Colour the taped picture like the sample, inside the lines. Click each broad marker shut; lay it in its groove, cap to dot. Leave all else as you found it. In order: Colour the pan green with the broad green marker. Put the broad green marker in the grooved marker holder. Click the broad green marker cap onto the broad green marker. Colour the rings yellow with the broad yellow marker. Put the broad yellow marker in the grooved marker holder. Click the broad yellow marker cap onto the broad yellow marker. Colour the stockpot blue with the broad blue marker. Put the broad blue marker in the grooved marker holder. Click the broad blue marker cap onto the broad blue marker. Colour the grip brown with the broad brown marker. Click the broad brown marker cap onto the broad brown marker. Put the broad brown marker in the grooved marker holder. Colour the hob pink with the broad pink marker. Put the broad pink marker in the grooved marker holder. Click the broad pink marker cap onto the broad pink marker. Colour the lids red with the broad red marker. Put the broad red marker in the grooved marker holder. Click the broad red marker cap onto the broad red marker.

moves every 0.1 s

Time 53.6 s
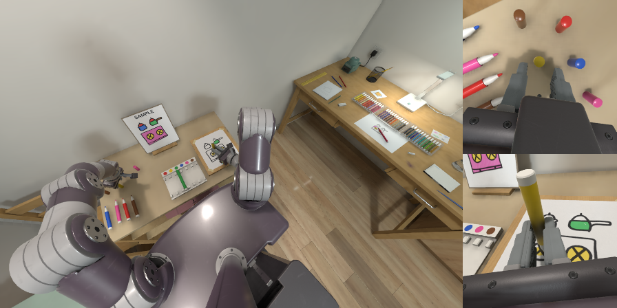C561 R477696369425528560562499578015e521613350 L353700315458591503507500600034e407596276

R492500491
R491500493
R491500496
R492500500
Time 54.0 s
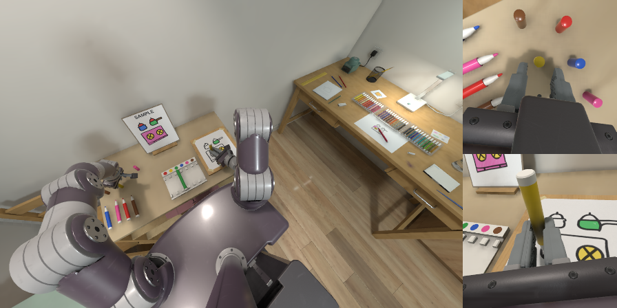C561 R473696367425529560562499578015e516614350 L354700315458591503507500600034e407596276

R494500505
R495500509
R499500510
R504500509
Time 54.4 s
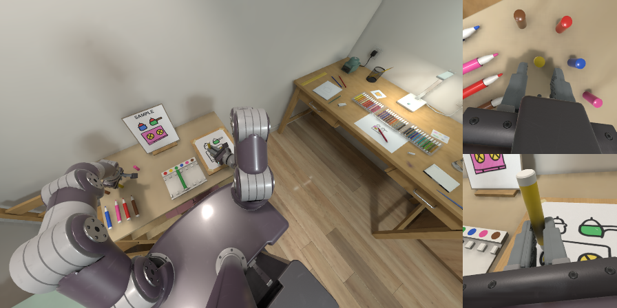C561 R471696369425529560562499578015e514613351 L354700315458591503507500600034e407596277

R509500507
R511500505
R512500501
R511500498
